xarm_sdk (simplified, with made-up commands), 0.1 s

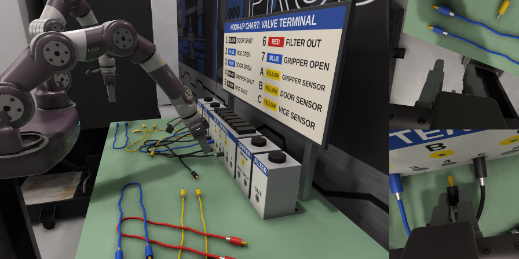R 593 -20 49, 40 -1 -91, -2 -100 0, 14. L 245 426 163, 0 1 -100, 18 -98 -1, 30. Base. Camera 345 -841 448, 23 91 -35, 97 -25 -1
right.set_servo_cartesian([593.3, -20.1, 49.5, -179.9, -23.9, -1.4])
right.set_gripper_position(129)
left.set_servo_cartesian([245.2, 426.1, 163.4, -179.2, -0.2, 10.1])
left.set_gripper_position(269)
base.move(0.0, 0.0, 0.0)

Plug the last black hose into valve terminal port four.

right.set_servo_cartesian([596.3, -20.3, 48.2, -179.9, -23.8, -1.5])
right.set_gripper_position(0)
left.set_servo_cartesian([245.5, 426.1, 163.3, -179.2, -0.1, 10.1])
base.move(0.1, 0.0, 0.0)
